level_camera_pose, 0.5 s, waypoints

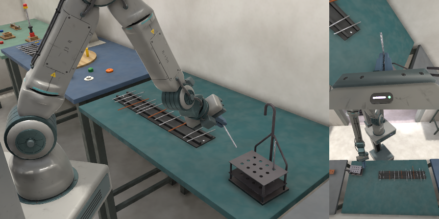R 135 562 968, 57 66 48, 79 -60 -13, 3. Base. Camera 1522, -3 46 89, 100 7 0
R534640492557566548579440487003 B500500500

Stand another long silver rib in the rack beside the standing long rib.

R547638473576550542560471426000
